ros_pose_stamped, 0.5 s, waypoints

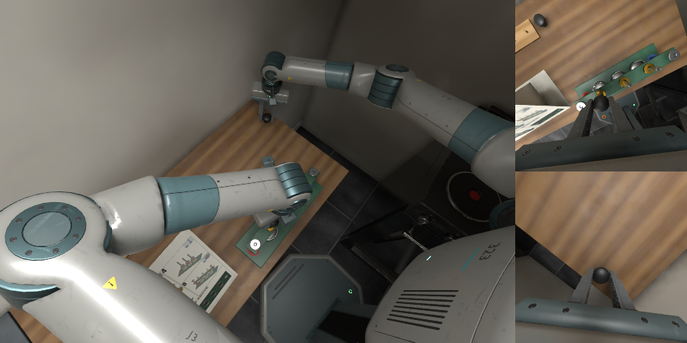R 722 -290 25, 0 0 -100, 80 61 0, 36. L 398 32 181, 0 0 -100, -26 -97 0, 36. Base. Camera 333 211 876, 26 -33 -91, -70 -72 6
right_pose: {position: {x: 0.7216, y: -0.2899, z: 0.0248}, orientation: {x: -0.444, y: -0.896, z: 0.002, w: 0.000}}
right_gripper: {position: 0.0360}
left_pose: {position: {x: 0.3979, y: 0.0319, z: 0.1812}, orientation: {x: 0.991, y: -0.130, z: -0.002, w: 0.001}}
left_gripper: {position: 0.0359}
base: {forward: 0.0000, left: 0.0000, turn_left: 0.000}

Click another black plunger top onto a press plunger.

right_pose: {position: {x: 0.7215, y: -0.2898, z: 0.0244}, orientation: {x: -0.444, y: -0.896, z: 0.002, w: -0.001}}
right_gripper: {position: 0.0261}
left_pose: {position: {x: 0.3979, y: 0.0317, z: 0.1754}, orientation: {x: 0.991, y: -0.130, z: -0.002, w: 0.001}}
left_gripper: {position: 0.0519}
